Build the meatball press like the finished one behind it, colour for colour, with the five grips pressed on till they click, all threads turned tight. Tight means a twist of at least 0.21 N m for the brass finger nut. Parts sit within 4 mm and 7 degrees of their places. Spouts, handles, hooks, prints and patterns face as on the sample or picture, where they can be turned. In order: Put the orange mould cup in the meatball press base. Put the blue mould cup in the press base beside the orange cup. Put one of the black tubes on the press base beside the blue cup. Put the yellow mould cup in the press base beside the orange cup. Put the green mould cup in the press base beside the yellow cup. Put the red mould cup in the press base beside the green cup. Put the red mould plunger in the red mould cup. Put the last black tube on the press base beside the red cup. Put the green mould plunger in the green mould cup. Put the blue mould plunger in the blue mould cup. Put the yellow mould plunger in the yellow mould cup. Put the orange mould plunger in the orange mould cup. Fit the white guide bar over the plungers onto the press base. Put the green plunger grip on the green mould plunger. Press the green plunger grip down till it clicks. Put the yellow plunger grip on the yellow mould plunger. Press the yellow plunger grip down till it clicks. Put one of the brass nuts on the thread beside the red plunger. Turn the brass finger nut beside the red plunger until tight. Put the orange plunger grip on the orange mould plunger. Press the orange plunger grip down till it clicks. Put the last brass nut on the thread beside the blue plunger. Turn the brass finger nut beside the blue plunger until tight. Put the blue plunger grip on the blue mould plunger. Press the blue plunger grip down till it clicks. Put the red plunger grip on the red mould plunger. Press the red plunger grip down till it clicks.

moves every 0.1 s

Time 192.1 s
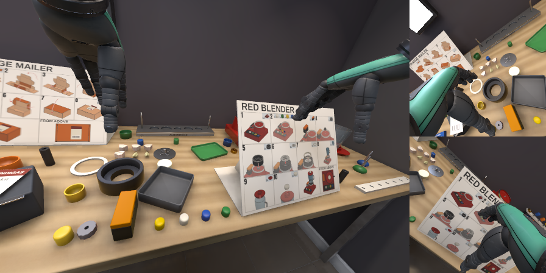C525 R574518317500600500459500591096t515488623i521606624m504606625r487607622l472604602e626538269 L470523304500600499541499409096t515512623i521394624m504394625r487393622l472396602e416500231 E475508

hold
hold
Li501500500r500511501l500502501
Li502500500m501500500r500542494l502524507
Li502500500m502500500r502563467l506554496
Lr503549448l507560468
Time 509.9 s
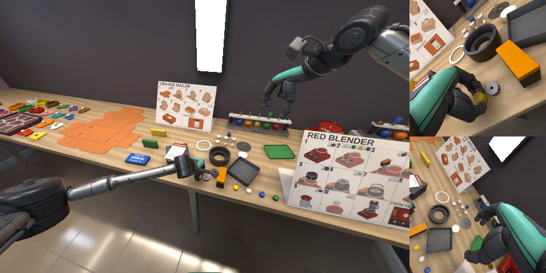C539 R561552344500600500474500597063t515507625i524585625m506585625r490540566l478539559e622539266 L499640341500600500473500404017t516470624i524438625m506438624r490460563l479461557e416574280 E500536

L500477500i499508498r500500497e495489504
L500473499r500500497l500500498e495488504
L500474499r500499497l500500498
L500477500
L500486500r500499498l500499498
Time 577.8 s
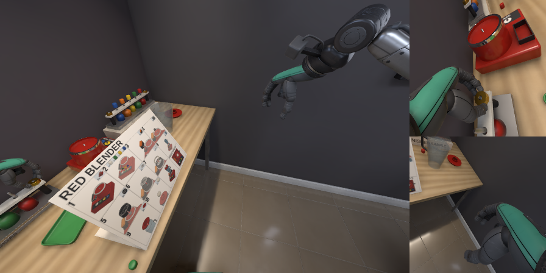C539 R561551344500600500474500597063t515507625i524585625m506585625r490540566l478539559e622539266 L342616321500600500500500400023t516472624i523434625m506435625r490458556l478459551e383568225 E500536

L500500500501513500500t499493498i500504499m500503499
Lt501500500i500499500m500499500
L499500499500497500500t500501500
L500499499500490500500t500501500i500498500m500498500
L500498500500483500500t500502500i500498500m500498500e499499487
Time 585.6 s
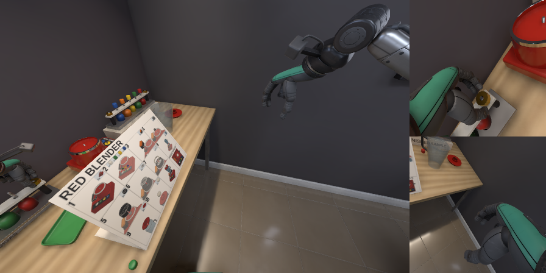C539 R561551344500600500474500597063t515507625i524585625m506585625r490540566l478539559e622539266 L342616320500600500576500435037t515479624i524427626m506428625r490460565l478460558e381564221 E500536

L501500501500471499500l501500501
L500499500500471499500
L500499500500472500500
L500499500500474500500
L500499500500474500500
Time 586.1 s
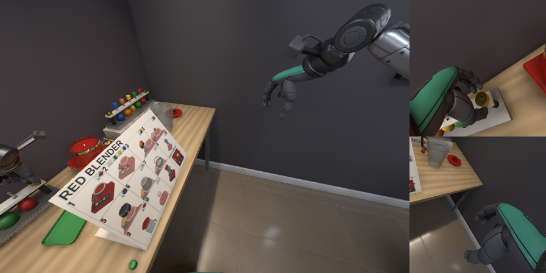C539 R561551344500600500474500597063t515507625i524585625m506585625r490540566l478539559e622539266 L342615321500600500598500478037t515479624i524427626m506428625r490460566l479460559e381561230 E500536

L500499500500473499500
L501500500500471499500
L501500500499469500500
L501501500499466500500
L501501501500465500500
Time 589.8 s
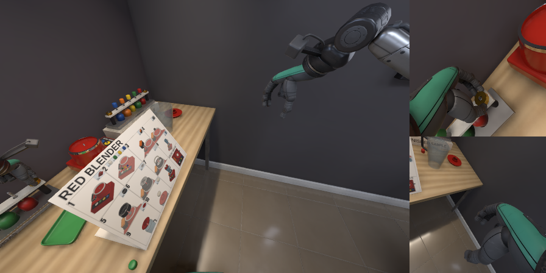C539 R561551344500600500474500597063t515507625i524585625m506585625r490540566l478539559e622539266 L342616320500600500578499438023t516472624i524435626m506435625r490457556l478458551e380561223 E500536

L499499499501532501500
L499499499501532500500e501500491
L499499499500532500500
L499498499500532500500
L499498499500531500500t499485496i498510497
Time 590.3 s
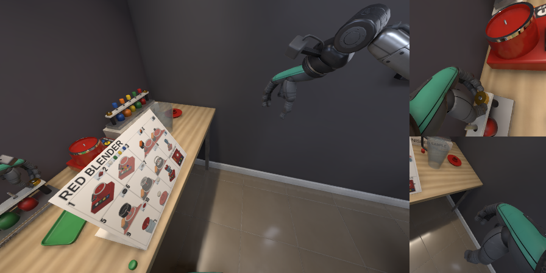C539 R561551344500600500474500597063t515507625i524585625m506585625r490540566l478539559e622539266 L342616320500600500535500406023t516472624i524434626m506435625r490457556l478458551e381561219 E500536

L499499499500530500500
L499499499501530500500
L499499499501527500500
L499499500501522500500t499486496
L500500500500514500500t499493498i499505499m500503499
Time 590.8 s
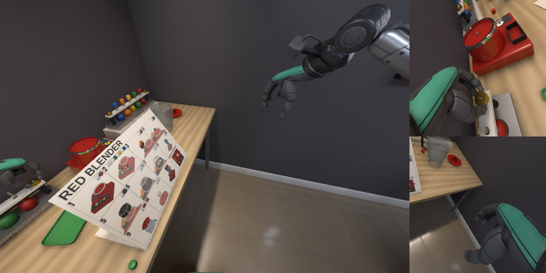C539 R561551344500600500474500597063t515507625i524585625m506585625r490540566l478539559e622539266 L342616320500600501491501400023t516472624i524434626m506435625r490457556l478458551e380561225 E500536

Lt501500500i500499500m500499500
L499499499500497500500t500501500
L499498499500490500500t500501500i500498500m500498500
L500498499499482499500t500502500i500498500m500498500
L500498499499475499500t500503500i500497500m500497500
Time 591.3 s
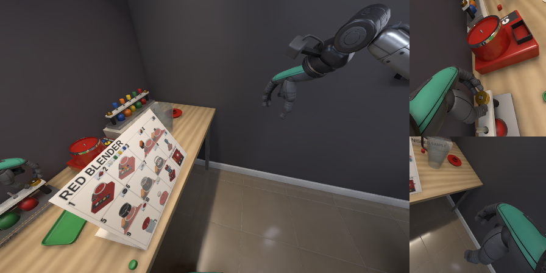C539 R561551344500600500474500597063t515507625i524585625m506585625r490540566l478539559e622539266 L342616320500600500505500400028t516474624i524431626m506432625r490457556l478458551e380561224 E500536

L500498500500471500500t500505500i500496500m500496500r500502503l500500502e499496486
L500499500500470500500t499504500m500496500r500502506l501502505
L501499501500470500500r500501505l500501503
L500499501500469500500r500500503l501502505
L500500500500468500500r500500502
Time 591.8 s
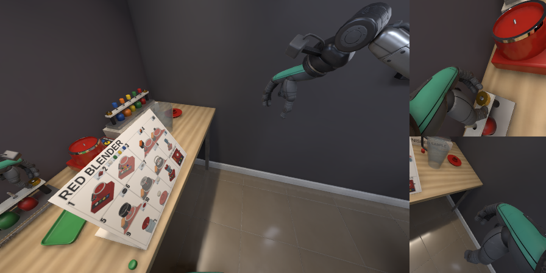C539 R561551344500600500474500597063t515507625i524585625m506585625r490540566l478539559e622539266 L342615320500600500554500416036t515479624i524427626m506427625r490459562l479460557e380560219 E500536

L500500500500467500500r500500502
L500500500500468500500r500500502l500500502
L500499500500468500500r500500502
L501500501500470499500r500500502e495482518
L501500501500472499500r500500502
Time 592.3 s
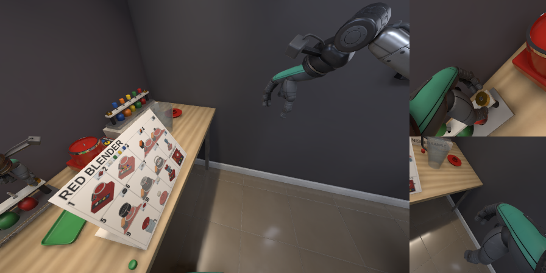C539 R561551344500600500474500597063t515507625i524585625m506585625r490540566l478539559e622539266 L342615320500600500589500455037t515479624i524427626m506427625r490459565l479461559e379556224 E500536

L500500500500477500500
L500500499500484500500
L500500499500488500500e500496509
L500499500500489499500
L500499500500486500500
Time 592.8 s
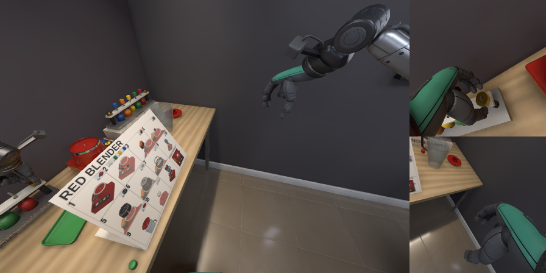C539 R561551344500600500474500597063t515507625i524585625m506585625r490540566l478539559e622539266 L342615320500600500598500481037t515479624i524427626m506427625r490459566l479461560e378551231 E500536

L500500500500482500500
L500500500500476500500
L500499501500472499500
L501500500500467499500
L501501500499462500500
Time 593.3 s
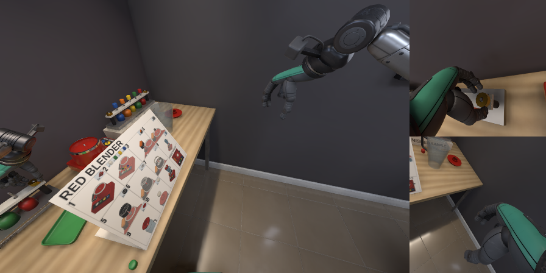C539 R561551344500600500474500597063t515507625i524585625m506585625r490540566l478539559e622539266 L342615320500600501596499527037t515479624i524427626m506427625r490459566l479461560e383564241 E500536

L502501500499464500500
L502501501499471500500
L501501500500481500500
hold
hold
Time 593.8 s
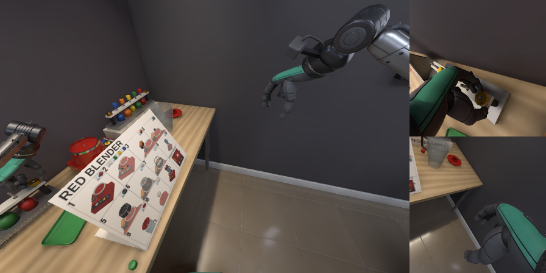C539 R561552344500600500474500597063t515507625i524585625m506585625r490540566l478539559e622539266 L342616320500600500580500560037t515479624i524427626m506427625r490459566l479461560e390569254 E500536

hold
hold
hold
L499500500e504506502
Le508512504
Le511515505
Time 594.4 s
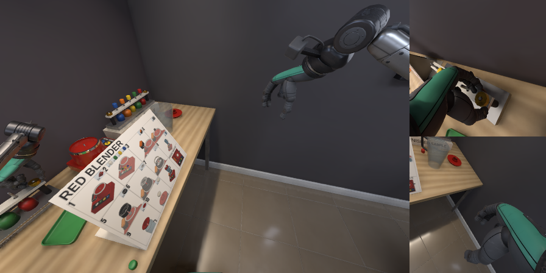C539 R561551344500600500474500597063t515507625i524585625m506585625r490540566l478539559e622539266 L342616320500600500580500560037t515479624i524427626m506427625r490459566l479461560e391571255 E500536

Le512515506
Le511513506
hold
hold
hold
Lt500496500i500507499m500504500
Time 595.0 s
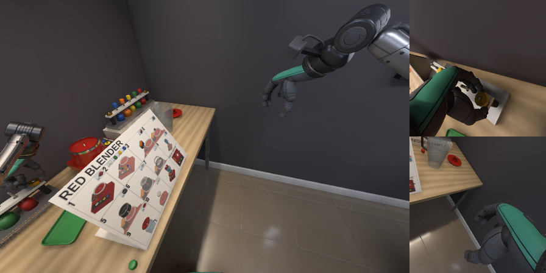C539 R561551344500600500474500597063t515507625i524585625m506585625r490540566l478539559e622539266 L342616320500600500580500560037t515479624i524427626m506427625r490459566l479461560e395576257 E500536

Lt500495500m500505500
Li500506500m500505500
Lt500496500i500503500m500505500
Lt500499500i499500500m501500500
Lt500494499i499503499m500502499r500500499l500500499
Lt501489497i499506498m500504498r500500497l500500497
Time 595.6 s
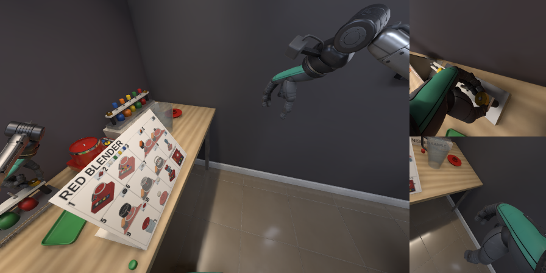C539 R561551344500600500474500597063t515507625i524585625m506585625r490540566l478539559e622539266 L342616320500600500580500560026t515474624i523434625m506433625r490459566l479461559e395576257 E500536

Lt501486496i499507498m499506498l501500497
L500500499500502500500i499507498r500500497
L500500499500510500500t501486496i499509498m500507498r500500497l501499498
L499499499500519500500t501485496l500500498
L499499499500529500500r500500497l500500498
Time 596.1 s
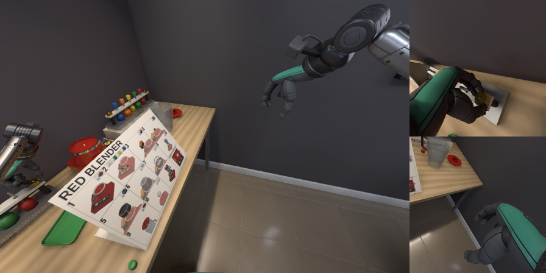C539 R561551344500600500474500597063t515507625i524585625m506585625r490540566l478539559e622539266 L342616320500600500587500549023t515473624i524435625m506435625r490460561l479460555e394576253 E500536

L499499499500534501500t501484496l500500498
L499499499500536501500r500499497l500499498
L499499499500534500500m500505498l500499498
L499499500500531500500
L499499500501529500500r500499498l500499498
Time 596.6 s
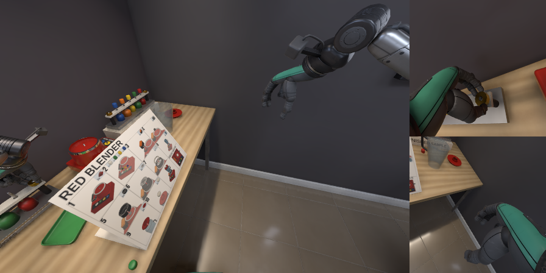C539 R561551344500600500474500597063t515507625i524585625m506585625r490540566l478539559e622539266 L342616320500600499600500494023t516473624i524435625m506436625r490459558l479459552e388576236 E500536

L499500499501529500500
L499500499501529500500e494493475
L499500499500529501500t499484495r499499499
L499500499500528501500
L499500499500529500500
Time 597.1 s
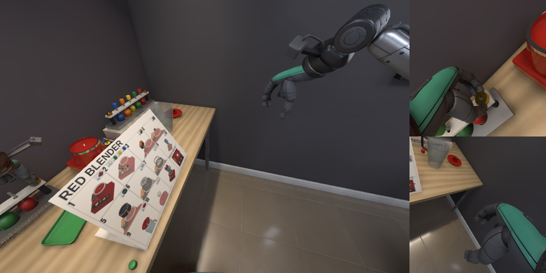C539 R561551344500600500474500597063t515507625i524585625m506585625r490540566l478539559e622539266 L342616320500600500585500448023t516472624i524434625m506435625r490458556l478458551e386573225 E500536

L498500499500529500500
L498499499501529500500
L499499499501530500500
L499500499501530500500
L499500499500530500500
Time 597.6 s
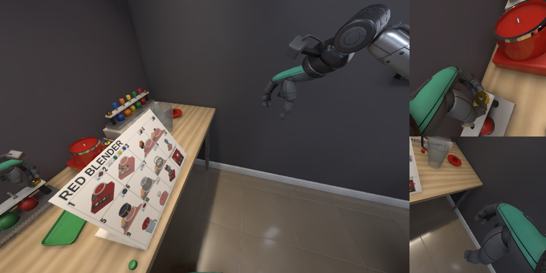C539 R561551344500600500474500597063t515507625i524585625m506585625r490540566l478539559e622539266 L342616320500600500549500413023t516472624i524434626m506435625r490457556l478458551e385572221 E500536

L499499499500529500500
L499499499500529500500
L499500499500529500500
L499500499501527500500
L499500499501523500500
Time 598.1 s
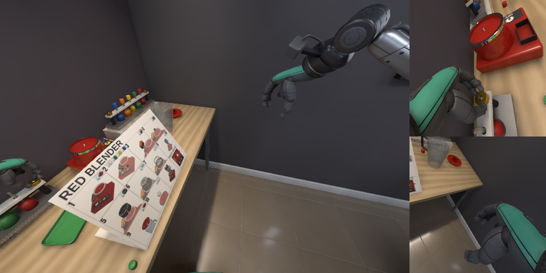C539 R561551344500600500474500597063t515507625i524585625m506585625r490540566l478539559e622539266 L342616320500600500502500400023t515472624i524434626m506435625r490457556l478458551e384569225 E500536

L499501499500516500500t500491498i499506498m500504499
Lt500499500i500501500m500501500
L499500499500500500500t500501500i500499500m500499500
L499500499500492499500t500501500i500499500m500498500
L500499499500485499500t500502500i500498500m500498500
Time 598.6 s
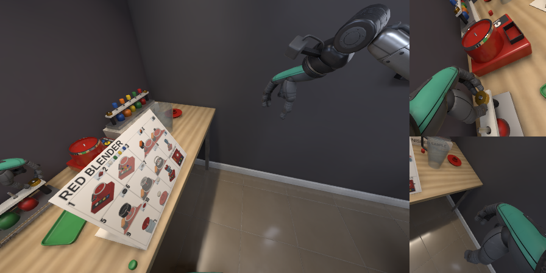C539 R561551344500600500474500597063t515507625i524585625m506585625r490540566l478539559e622539266 L342616320500600500490500400026t516473624i525432626m506433625r490457556l478458551e383569227 E500536

L500498500500478500500t500503500i500498500m500498500
L500497500500474500500t500504500i499495500m500496500r500501502l500501502e500499484
L500498500500472500500t500504500i499496500m500496500r500501504l500501503
L500499500500471500500i500498499r501503505l501502506
L500500500500470500500r500501506l500500504
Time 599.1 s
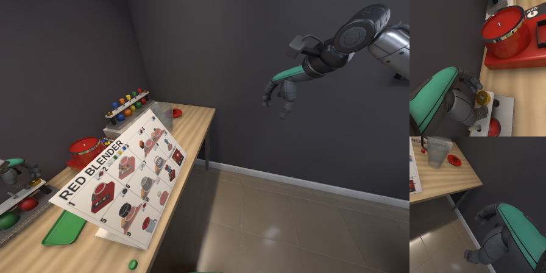C539 R561551344500600500474500597063t515507625i524585625m506585625r490540566l478539559e622539266 L342616320500600500530500405035t515478624i524427626m506428625r490459559l478460553e384569221 E500536

L500500500500470499500l500500502
L500500500500470499500r500499503l500500502
L500499501500470500500r500500502
L501500501500471500500r500500502
L501499500500471500500l501500501
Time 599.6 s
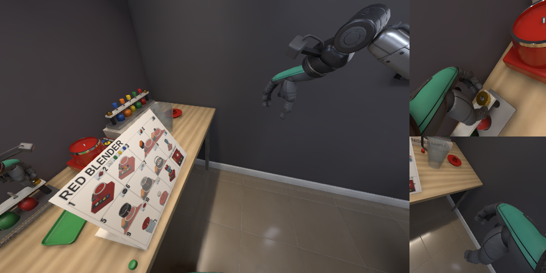C539 R561551344500600500474500597063t515507625i524585625m506585625r490540566l478539559e622539266 L342616320500600500576500435036t515478624i524427625m506428625r490460565l478460558e384570222 E500536

L500500500500471500500r500500501
L500499500500471500500l500500501
L500500500500472499500l500501501e499498520
L501499500500472499500
L500499500499472500500
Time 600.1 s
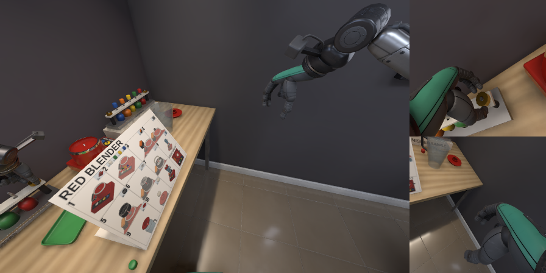C539 R561551344500600500474500597063t515507625i524585625m506585625r490540566l478539559e622539266 L342615320500600501598500479036t515478624i524427625m506428625r490460566l478461559e384570231 E500536

L500499501499471500500
L500500500500470499500
L501500500500468499500
L501501500500465500500
L501501501499465500500
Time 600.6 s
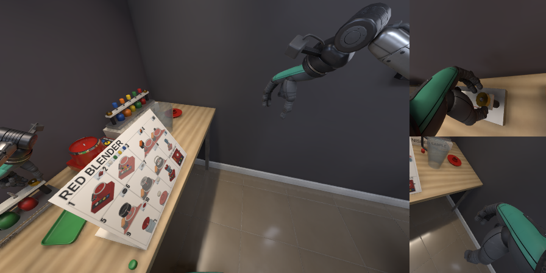C539 R561551344500600500474500597063t515507625i524585625m506585625r490540566l478539559e622539266 L342615320500600501594500533036t515478624i524427625m506428625r490460566l478461559e389574246 E500536

L501502500499471500500
L501501500499480500500
L500501500500490500500
L500500500
hold
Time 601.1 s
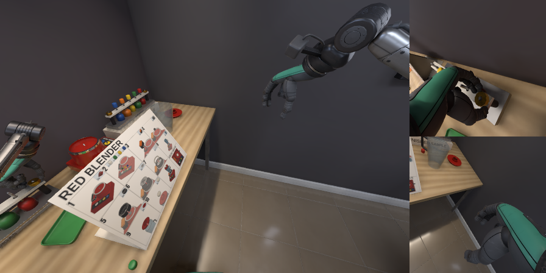C539 R561551344500600500474500597063t515507625i524585625m506585625r490540566l478539559e622539266 L342616320500600500580500560036t515478624i524427625m506428625r490460566l478461559e394574256 E500536

hold
Lm500501500
Lt500496500i499506500m500505500
Li499509500
Li500504500m500505500
Lt499497500i500503500m500504500
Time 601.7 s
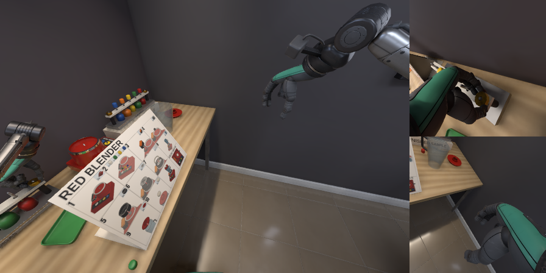C539 R561551344500600500474500597063t515507625i524585625m506585625r490540566l478539559e622539266 L342616320500600500580500560027t516475624i524433625m506433625r490460566l478461559e394574256 E500536

Li500499500
Lt500497500i500501500
Lt501491498i499504499m500504498r500500498l501499498
Lt501485496i499508498m500507497r500500497
L500500500500506500500t501485496r500500497l501500497
L500499500500514500500t501484496i499508498m500509497r500500497l500500498
L499499499500525500500t501485496r500500497l500500498
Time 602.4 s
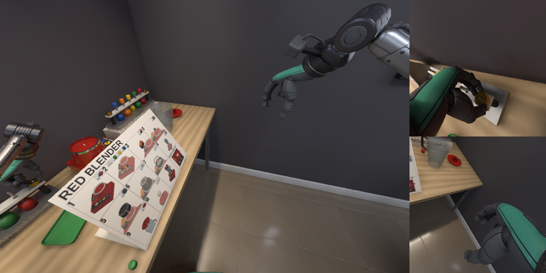C539 R561551344500600500474500597063t515507625i524585625m506585625r490540566l478539559e622539266 L342616320500600500585500553023t515473624i524434625m506435625r490460563l479461556e393574254 E500536

L499499499500533500500r500500497l500500498
L499499499500536500500r500500497l501499498e483492460
L499499500500534500500
L499499500501532500500m499507497r500499497l500499498
L500499500501530500500
